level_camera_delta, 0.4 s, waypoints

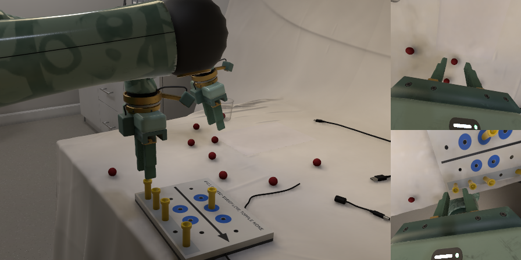R -94 341 737, 1 100 0, 45 0 -89, 32. L 57 366 1090, 23 96 12, 45 0 -89, 42. Base. Camera 1168, 0 34 94, 100 0 0

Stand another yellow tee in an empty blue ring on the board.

R502522502500501500495 L500500500 B500500500
